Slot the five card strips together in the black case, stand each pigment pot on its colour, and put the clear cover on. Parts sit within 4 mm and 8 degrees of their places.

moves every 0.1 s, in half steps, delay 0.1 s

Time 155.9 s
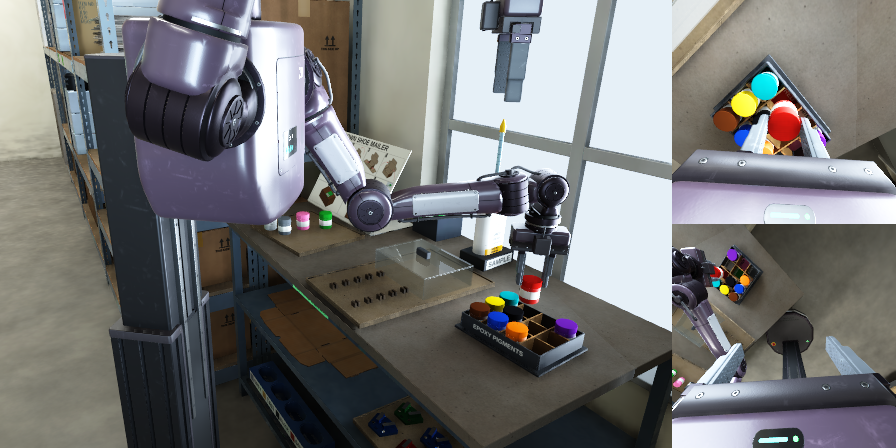C521 R558522438500600500483500401110e480450397 L606627499500600501598500479041e515584502

hold
hold
L498518499
L497538500
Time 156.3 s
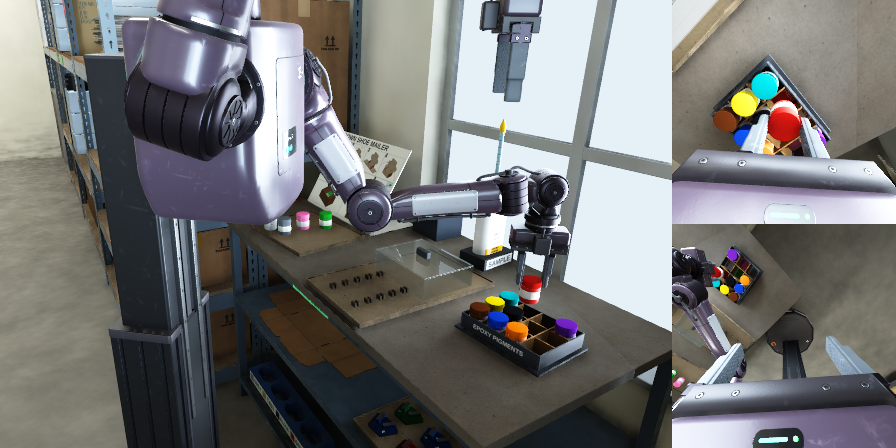C521 R558522438500600500483500401110e480450397 L606628498500600500598500480041e515584502

L496550499
L496552499
L498544499500500500500
L498530499
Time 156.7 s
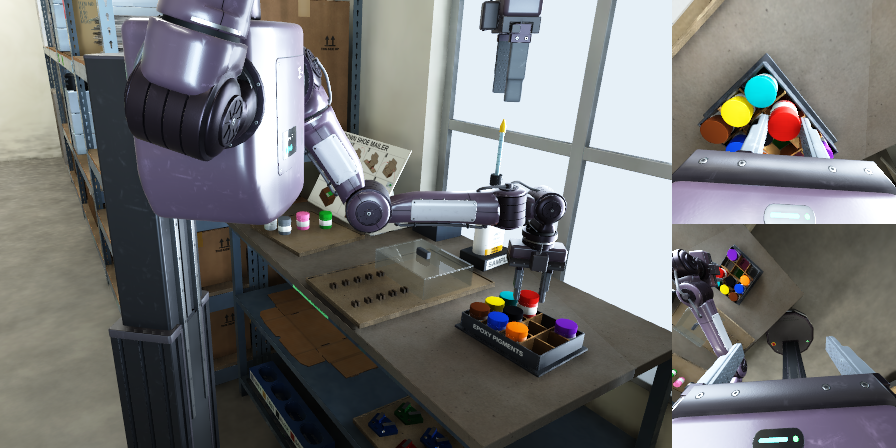C521 R558522438500600500483500401110e480450397 L606638499500600500598500480041e515584502

L497514497
L497506497500500500515
hold
hold
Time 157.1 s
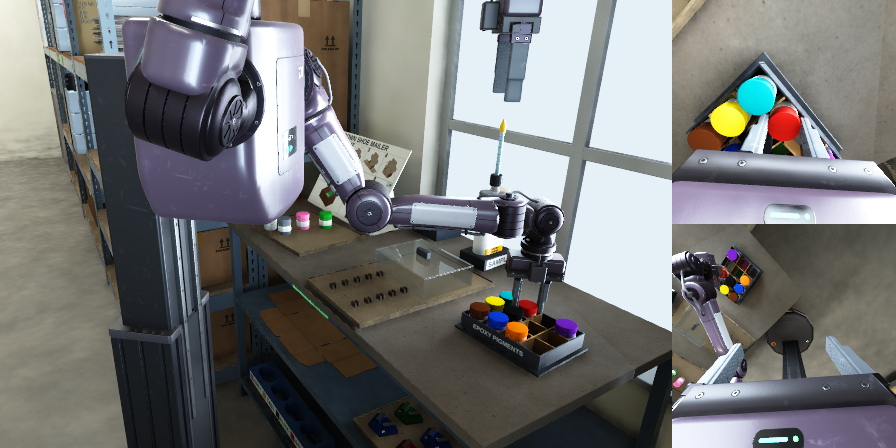C521 R558522438500600500483500401110e480450397 L606643499500600500598501480041e515584501

hold
hold
hold
hold
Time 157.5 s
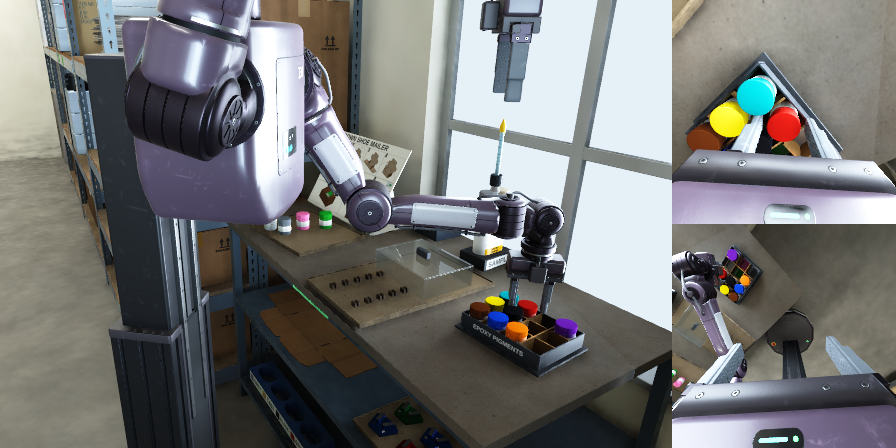C521 R558522438500600500483500401110e480450397 L606643499499600500598501480056e515584501

hold
hold
L497486500
L496472502
L490456510500494500500
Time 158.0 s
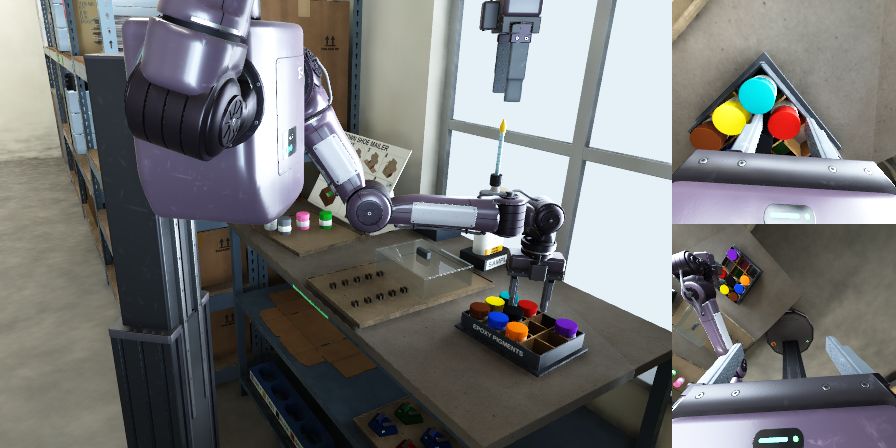C521 R558522438500600500483500401110e480450397 L606641499499600500598501480056e515584501

L479444522500486500500
L462448546500482500500
L446458569500478500500
L437472583500476500500
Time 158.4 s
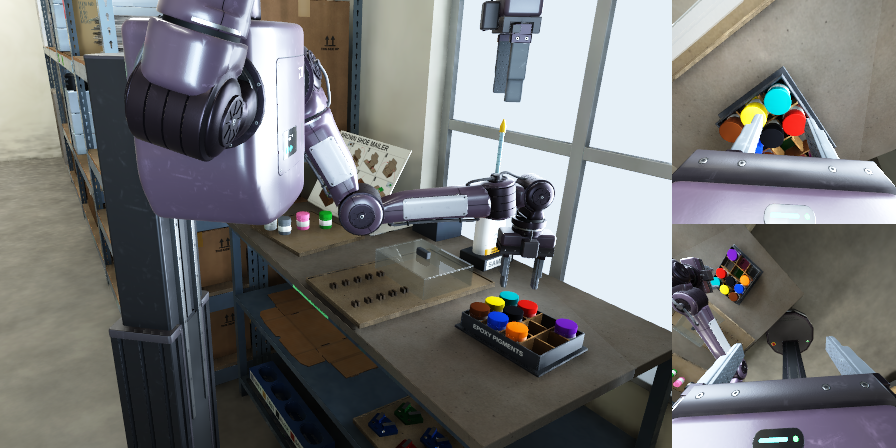C521 R558522438500600500483500401110e480450397 L600631506500600500600500491056e511586504

L435484583500476500500
L433494585502478501500
L436498585502478501500e459514513
L436498585500478500500
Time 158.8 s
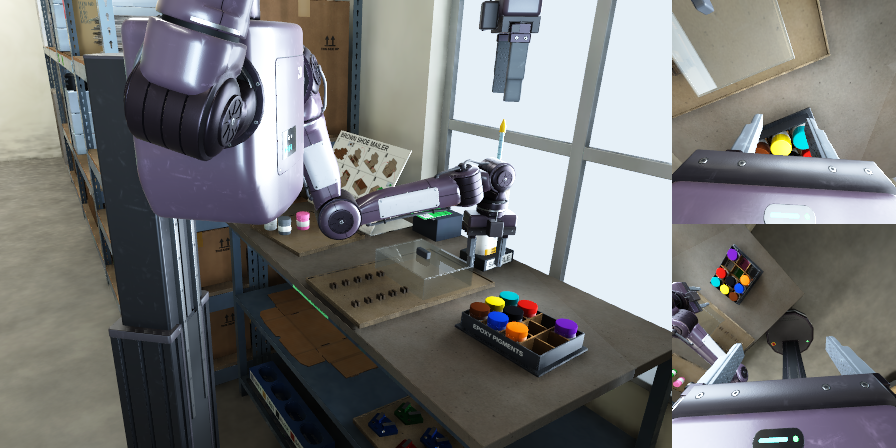C521 R558522438500600500483500401110e480450397 L585628526500600500600500509056e499591509

L433498585500478500500
L433498585502476501500
L433500585502476501500
L433500585500478500500
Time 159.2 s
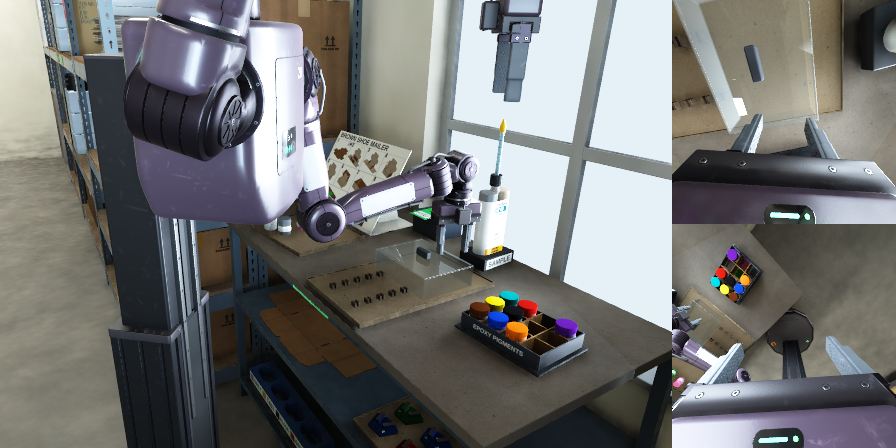C521 R558522438500600500483500401110e480450397 L571628545500600500596500526056e490594510

L435498583500478500500
L435498583502478501500
L435498586502476501500
L435498586500476500500
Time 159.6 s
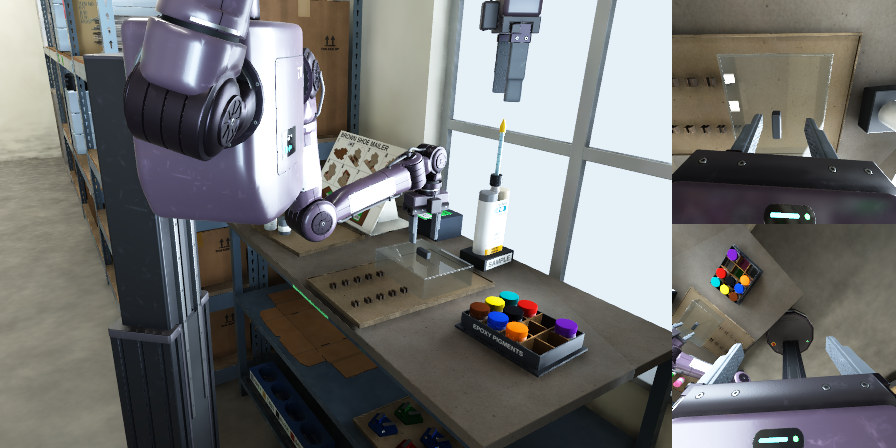C521 R558522438500600500483500401110e480450397 L556628564500600500590500543056e485594513

L436498585500478500500
L435498583502478501500
L433496585502478501500
L435496586501476498500
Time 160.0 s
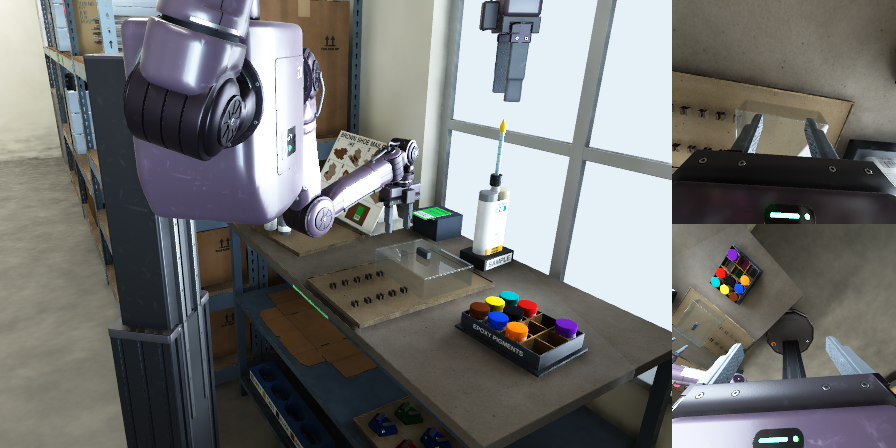C521 R558522438500600500483500401110e480450397 L542628584500600499581501558056e484594517

L436498585501476498500
L435498583502478501500
L433498585502478501500
L435498586502478501500
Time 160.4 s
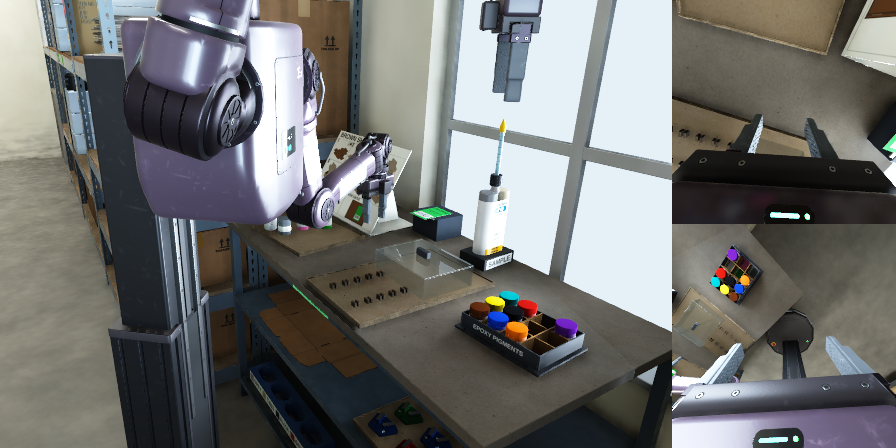C521 R558522438500600500483500401110e480450397 L527628603500600499569500572056e484592525

L436496585500478500500
L435496583501476498500
L433498585503476500500
L433498585502478501500
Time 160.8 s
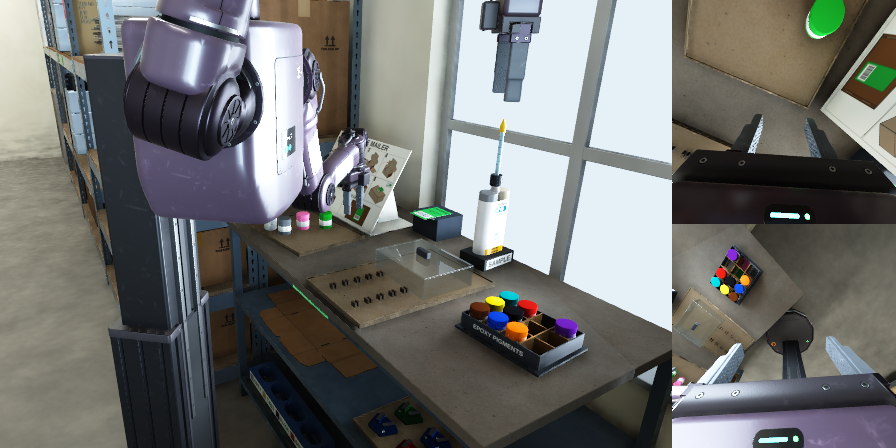C521 R558522438500600500483500401110e480450397 L512628622501600499555500583056e485587536

L435498583502478501500
L435504583502478501500
L440512580502480501500
L455522559502488501500
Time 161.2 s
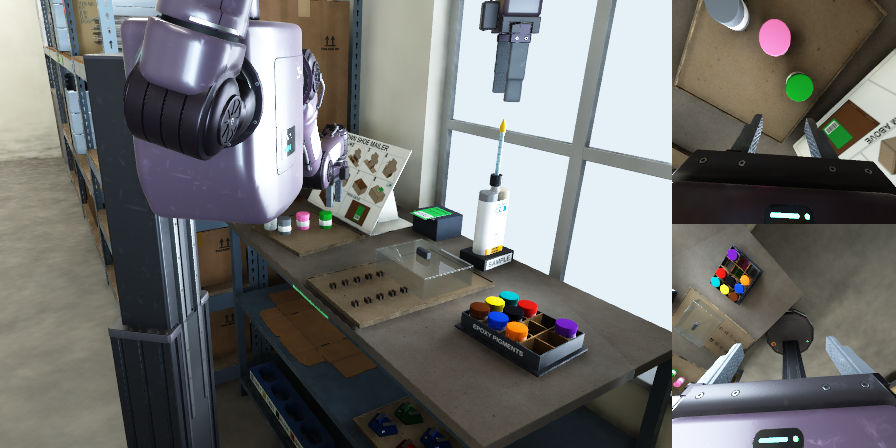C521 R558522438500600500483500401110e480450397 L498629642500600499540501592056e484578551

L472528531
L488518511
hold
L497498497501500498500
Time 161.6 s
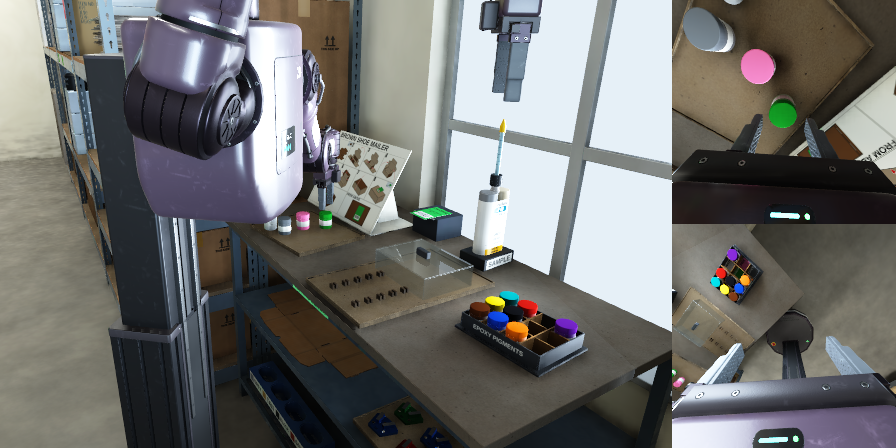C521 R558522438500600500483500401110e480450397 L493634648500600499537501593056e484570559

hold
hold
L498514496502500501500
L497530495
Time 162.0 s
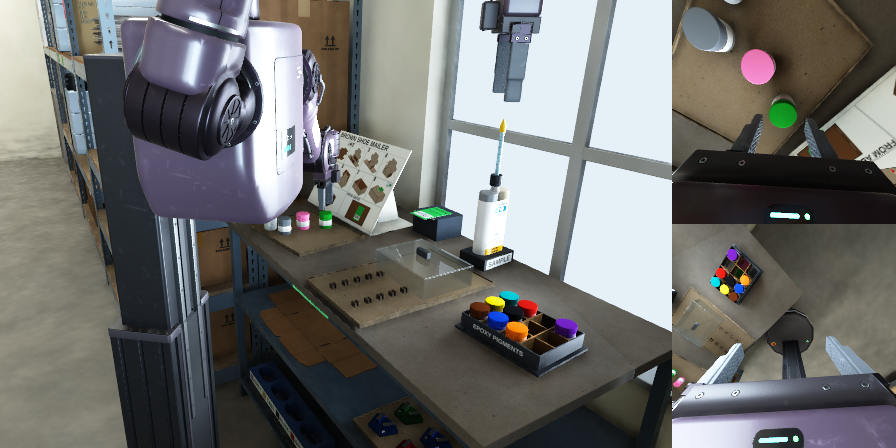C521 R558522438500600500483500401110e480450397 L493634648500600500537500593056e484570559

L497536495
L498530496500500500478
L498518496
L498504499
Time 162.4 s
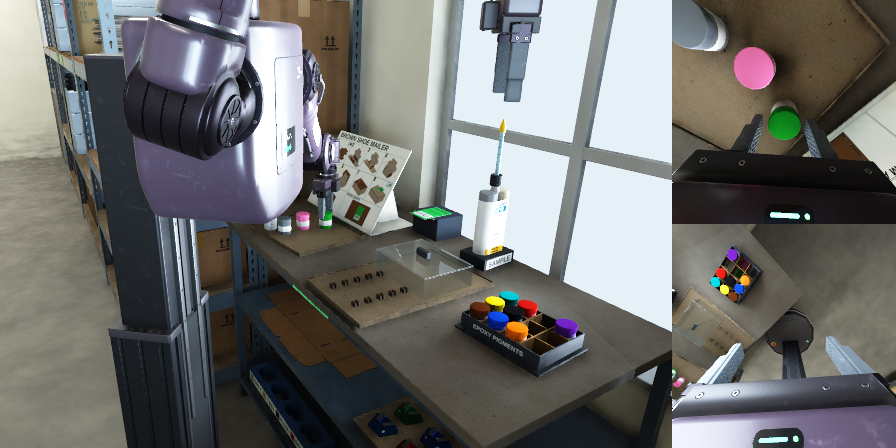C521 R558522438500600500483500401110e480450397 L493642648500600500537500593056e484569559

hold
hold
hold
hold
hold
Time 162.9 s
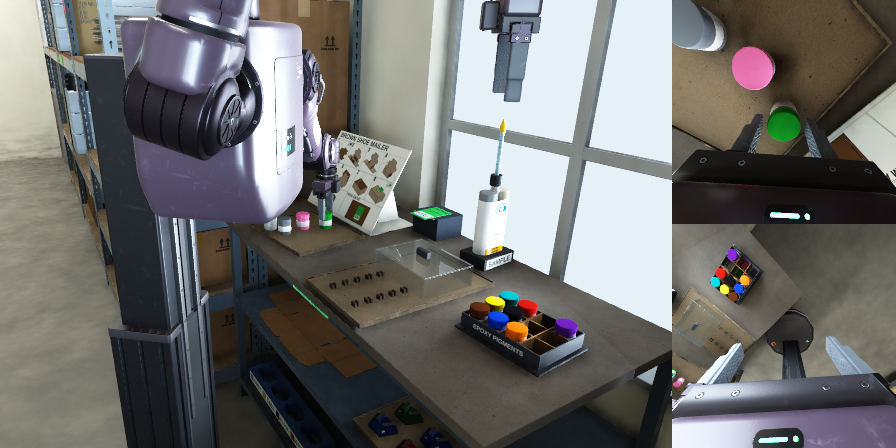C521 R558522438500600500483500401110e480450397 L493642648500600500537500593056e484569560

hold
hold
hold
L498486496500502500490
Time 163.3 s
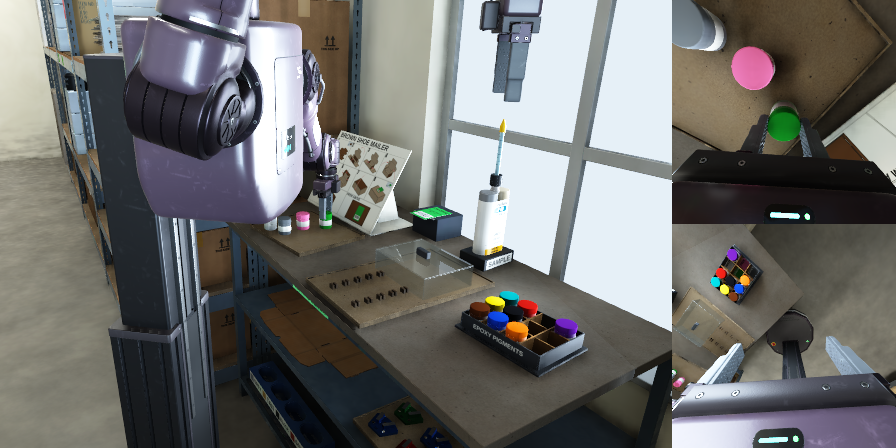C521 R558522438500600500483500401110e480450397 L493642648500600500537500593041e484569560

L499472494500504500490
L503448484500508500500
L510430469500514500500
L521432445500518500500
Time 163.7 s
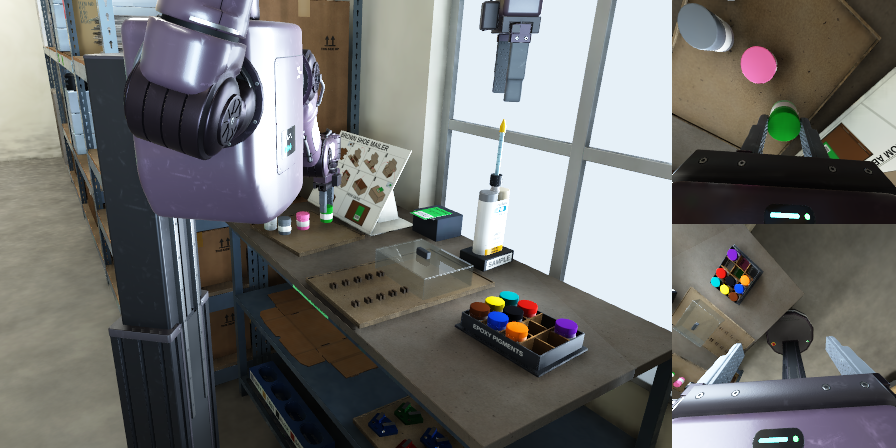C521 R558522438500600500483500401110e480450397 L494634646500600500542500591041e483572557

L533446421500520500500
L540466406498522499500
L544482402498522499500
L544492402497520500500e500540430
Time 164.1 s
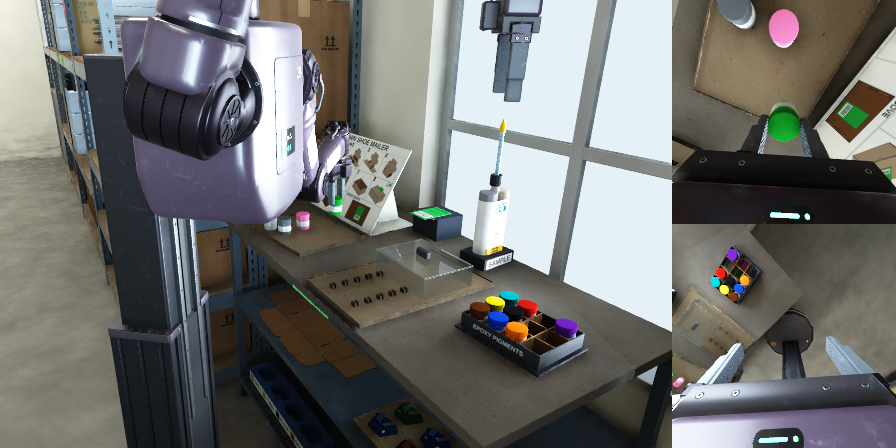C521 R558522438500600500483500401110e480450397 L502624629500600501556499583041e482583543

L544498402497520500500
L545500400498522499500
L547500401500522500500
L548500403500520500500
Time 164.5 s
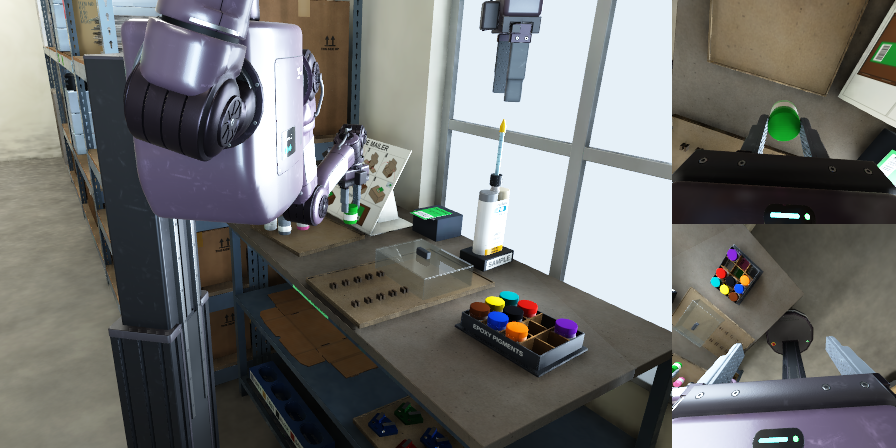C521 R558522438500600500483500401110e480450397 L513624607500600501568500573041e481592527

L548500403498520499500
L549500406497522500500
L552500405499522502500
L552500405500520500500
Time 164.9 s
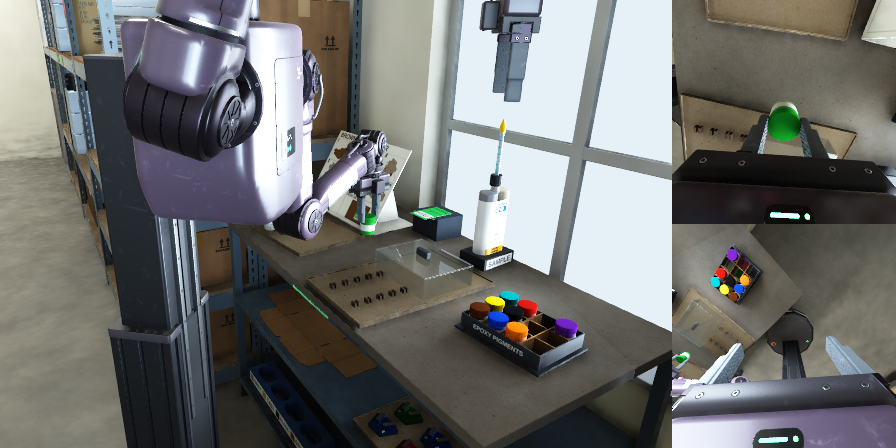C521 R558522438500600500483500401110e480450397 L525624586499600501579500561041e478595514

L552498405498522499500
L552498408498522499500
L555498408498520499500
L555500408498520499500
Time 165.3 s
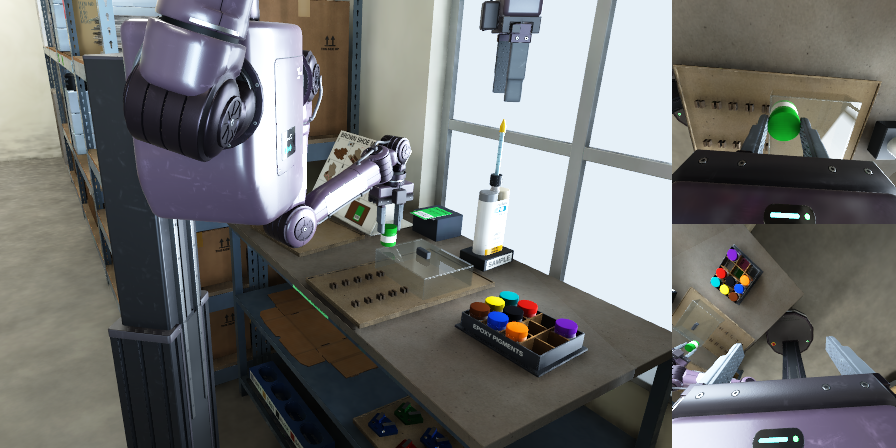C521 R558522438500600500483500401110e480450397 L537624565500600501588500547041e474596507

L555498411500522500500
L556498412500522500500
L559498412498520499500
L559498412498520499500
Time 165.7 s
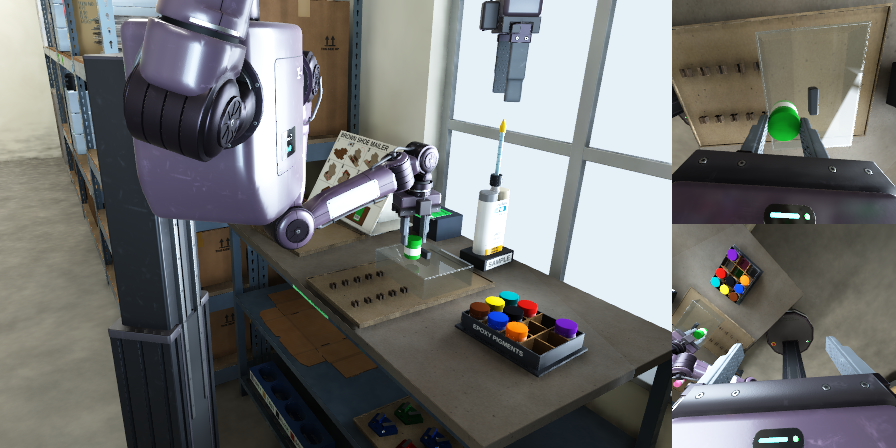C521 R558522438500600500483500401110e480450397 L551624545499600501595500532041e473596505

L559498412500522500500e532498495
L561498413500522500500
L564498413498520499500
L562498414498520499500
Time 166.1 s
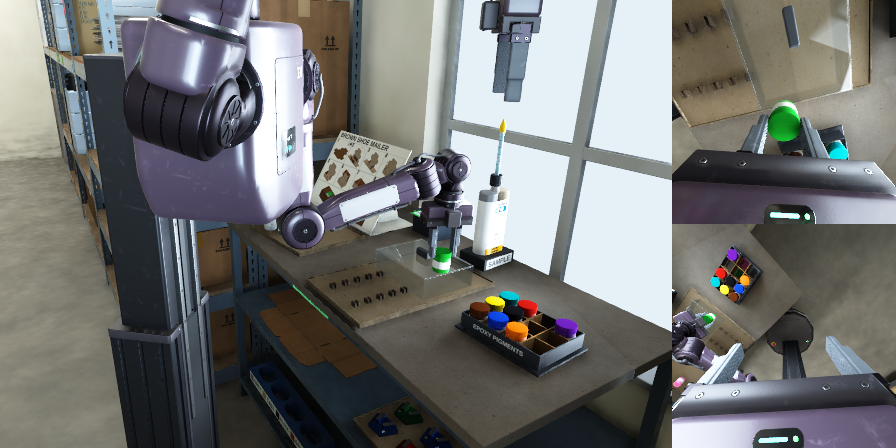C521 R558522438500600500483500401110e480450397 L565624526499600501599501516041e480596505

L564496415500522497500
L564496415500522497500
L565498417498520499500
L565498417498520499500
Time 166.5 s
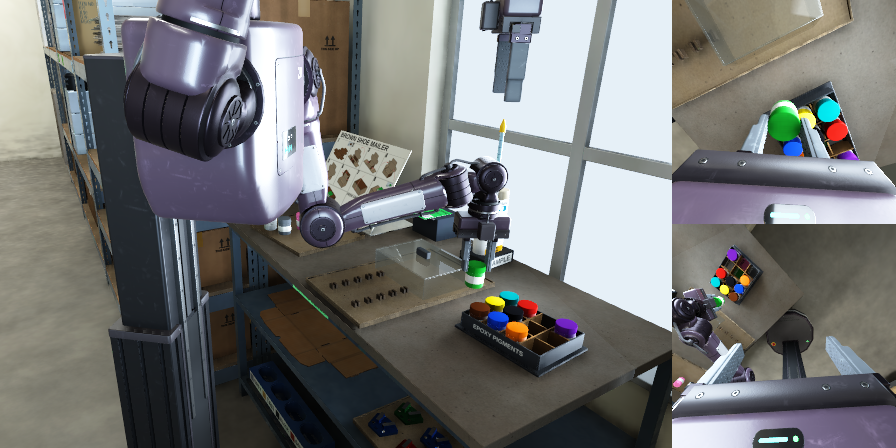C521 R558522438500600500483500401110e480450397 L580624507500600501600500499041e491594504

L567498415500522500500
L565500417500522500500
L562504421498520499500
L548510438
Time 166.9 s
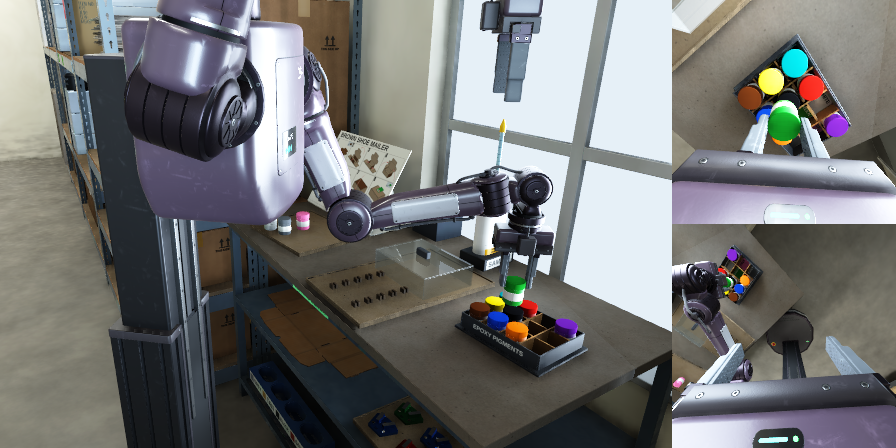C521 R558522438500600500483500401110e480450397 L595625489499600501599501483041e506589500

L531516458500504497500
L512512479
hold
hold
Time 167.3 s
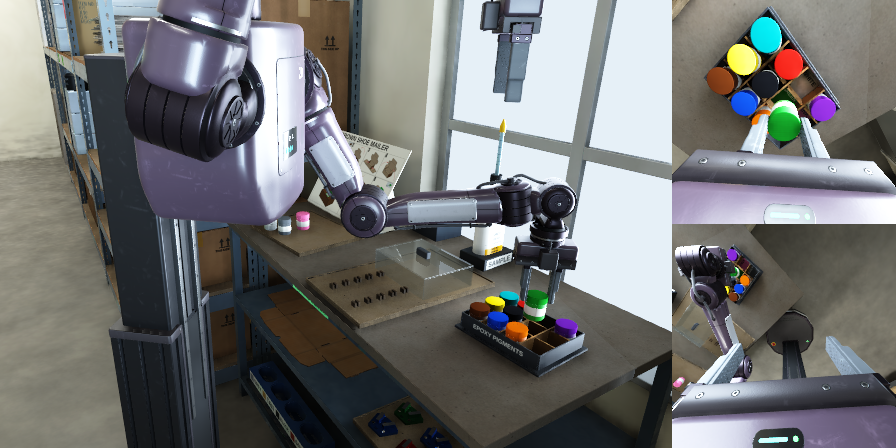C521 R558522438500600500483500401110e480450397 L602628481500600501598500479041e513585496

hold
L499516502
L500538503499500502500
L500550503
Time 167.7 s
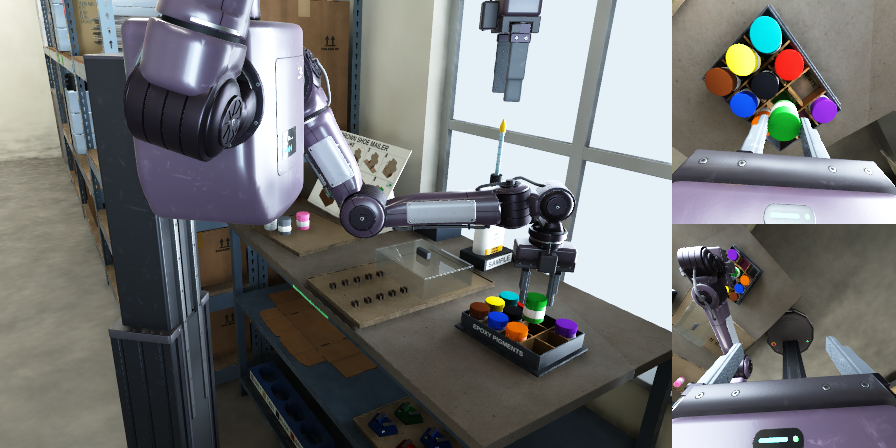C521 R558522438500600500483500401110e480450397 L602631482500600500598500479041e513585497

L500552500
L496544499
L496530499
L498516499
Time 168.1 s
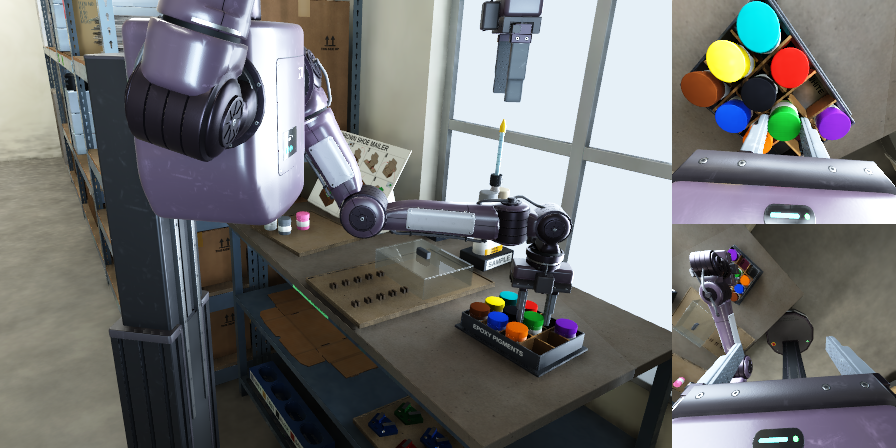C521 R558522438500600500483500401110e480450397 L602642482499600500598501479041e512585497

L498506499500500500515
L498500499
hold
hold
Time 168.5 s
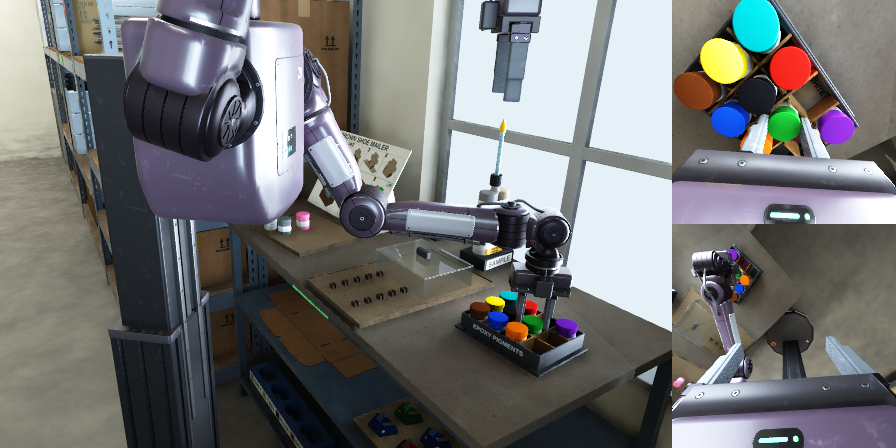C521 R558522438500600500483500401110e480450397 L602643482499600500598501479041e513585497

hold
hold
hold
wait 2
L497486500
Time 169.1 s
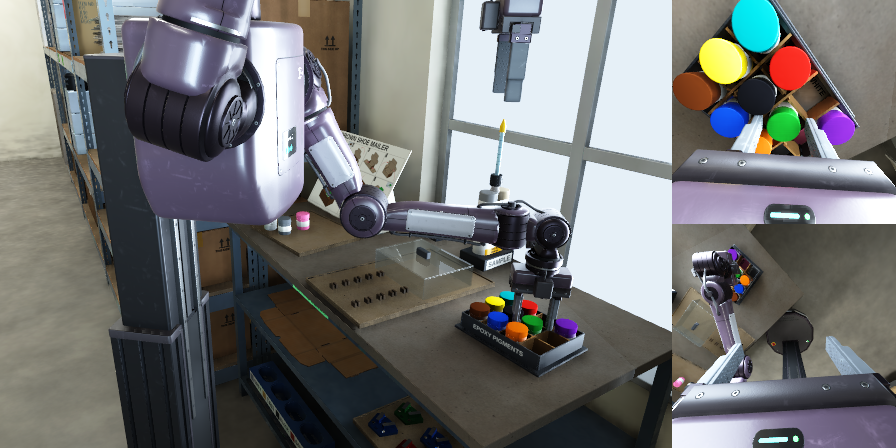C521 R558522438500600500483500401110e480450397 L602643482499600500598501479056e512585496

L496474502501498498500
L488460508501494498500
L475452521500488500500
L453456545500484500500
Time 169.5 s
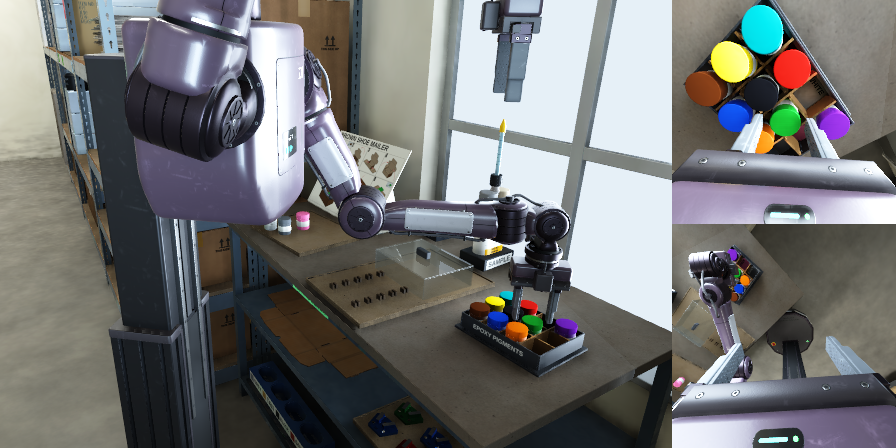C521 R558522438500600500483500401110e480450397 L601638483500600500598500481056e511586497

L435466563500482500500
L426480571500480500500
L424490575502480501500
L425496576502480501500e437518513
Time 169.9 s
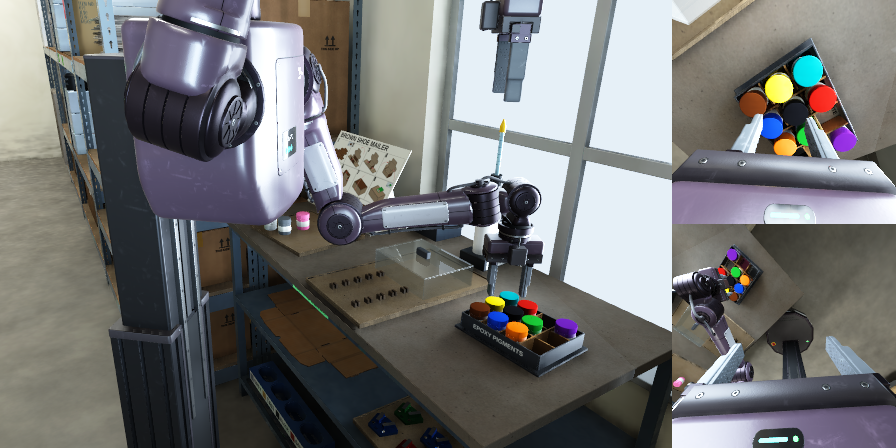C521 R558522438500600500483500401110e480450397 L589631495501600500600499495056e499592502

L426498574500480500500
L425500573499480502500
L425498576502478501500
L425498576502478501500
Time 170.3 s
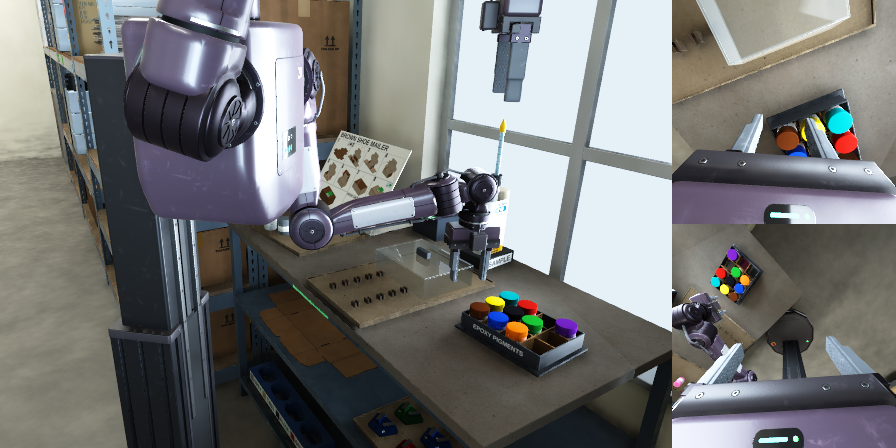C521 R558522438500600500483500401110e480450397 L572630512500600499599500511056e484595503

L428500576502480501500
L430500577502480501500
L430498577500480500500
L430498577500480500500
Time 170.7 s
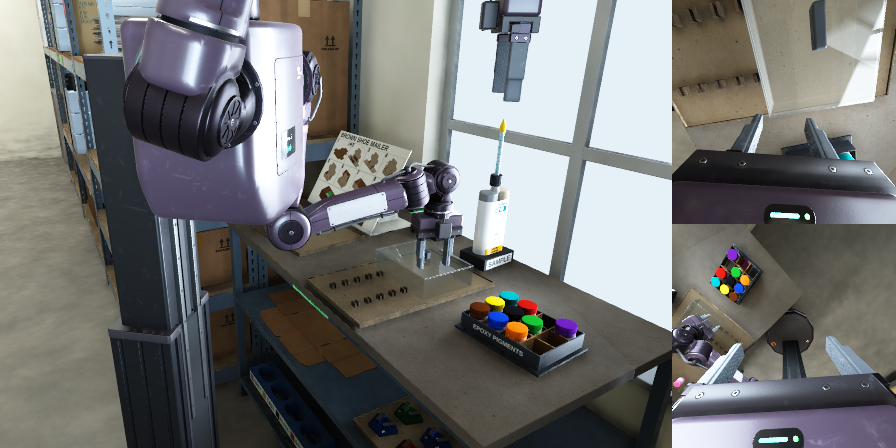C521 R558522438500600500483500401110e480450397 L556630530500600500596500527056e471596503

L431498578502480501500
L433498579502480501500
L434500581500480500500
L434500581500480500500
